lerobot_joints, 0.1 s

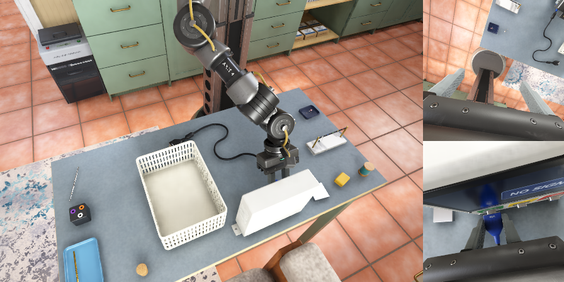R joints 41 27 -60 54 -28 -37 84, 648 -320 48, 46 -7 -88, -14 -99 0, 33. L joints 123 -5 -100 126 -60 19 -137, 319 -13 464, 0 0 -100, 0 -100 0, 110. Torso joints 911. Camera 838 -693 730, -51 33 -80, 52 85 3
{"right_j1.pos": 40.7, "right_j2.pos": 26.7, "right_j3.pos": -60.5, "right_j4.pos": 54.1, "right_j5.pos": -28.2, "right_j6.pos": -36.9, "right_j7.pos": 84.4, "right_grip.pos": 30, "left_j1.pos": 122.8, "left_j2.pos": -4.9, "left_j3.pos": -99.6, "left_j4.pos": 126.1, "left_j5.pos": -60.3, "left_j6.pos": 19.1, "left_j7.pos": -136.7, "left_grip.pos": 100, "t1.pos": 911.0}

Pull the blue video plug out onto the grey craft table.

{"right_j1.pos": 39.6, "right_j2.pos": 27.9, "right_j3.pos": -60.1, "right_j4.pos": 56.9, "right_j5.pos": -29.4, "right_j6.pos": -37.8, "right_j7.pos": 85.2, "right_grip.pos": 0, "left_j1.pos": 123.0, "left_j2.pos": -5.0, "left_j3.pos": -99.3, "left_j4.pos": 126.6, "left_j5.pos": -60.3, "left_j6.pos": 19.0, "left_j7.pos": -136.1, "left_grip.pos": 100, "t1.pos": 911.2}
